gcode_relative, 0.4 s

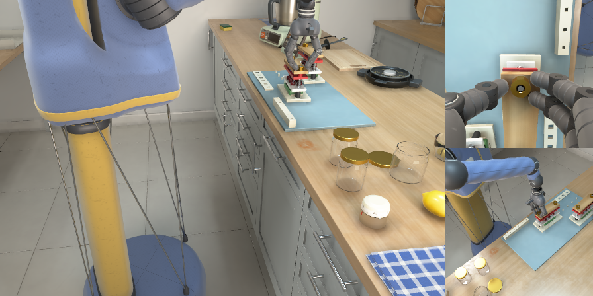R 691 -81 1087, 1 0 -100, -92 40 -1, 27, tips 0 -25 176, 15 24 178, -15 25 178. Base. Camera -206 -1273 1518, 37 79 -48, 91 -42 0

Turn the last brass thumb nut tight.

G91 G1 X1.1 Y1.2 Z0.0 A-0.4 B0.2 C42.7 S27.2
